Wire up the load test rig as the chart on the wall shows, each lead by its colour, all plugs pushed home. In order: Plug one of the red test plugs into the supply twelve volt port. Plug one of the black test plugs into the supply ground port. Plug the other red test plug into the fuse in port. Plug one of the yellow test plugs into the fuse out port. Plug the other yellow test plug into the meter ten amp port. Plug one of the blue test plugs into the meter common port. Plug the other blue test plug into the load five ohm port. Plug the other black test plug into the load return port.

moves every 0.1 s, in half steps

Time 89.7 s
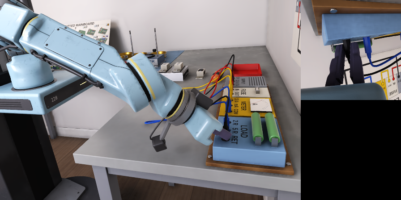C521 R529561356576564514482500598010e423498384

hold
R499502501500500500530
hold
hold
hold
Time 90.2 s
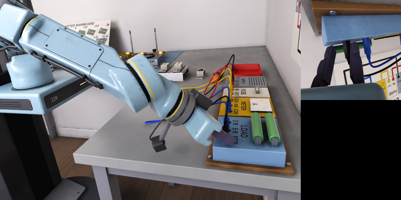C521 R529562356576564514482500598033e423498384

hold
hold
R487488498
R463466497
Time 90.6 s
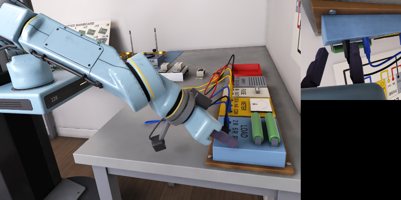C521 R528561356576564514482500598040e422497383

R442444492
R436434490
R439428490
R445424490
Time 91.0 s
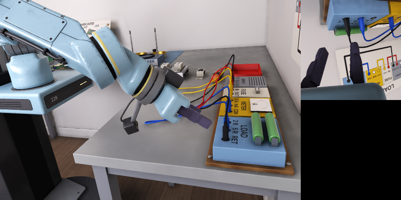C521 R515547354576564513483500598040e409484381

R448420490
R449422491
R460438494
R480470497
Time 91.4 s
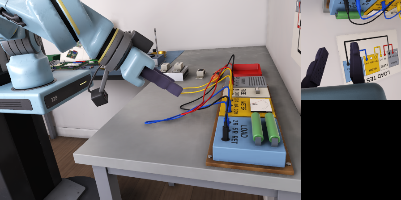C521 R504531352576564513483500598040e398471383

hold
hold
hold
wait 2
R501500499
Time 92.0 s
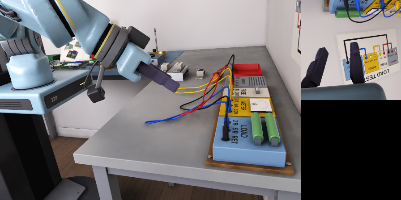C521 R504530352576564514482500598040e398471383

hold
hold
hold
hold
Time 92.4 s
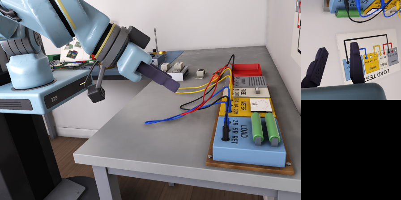C521 R504530352576564514482500598040e398471383

hold
hold
hold
hold
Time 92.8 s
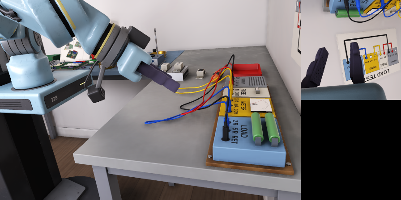C521 R504530352576564514482500598040e398471383

done
